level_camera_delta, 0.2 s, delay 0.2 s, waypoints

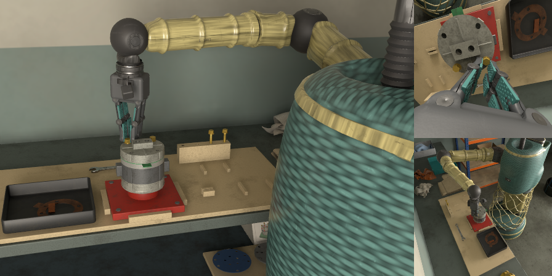R -171 465 1139, -1 100 0, -97 -1 24, 13. Base. Camera 642, 1 38 92, 100 -3 0

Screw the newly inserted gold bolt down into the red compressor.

R485500497501415500506 B500500500
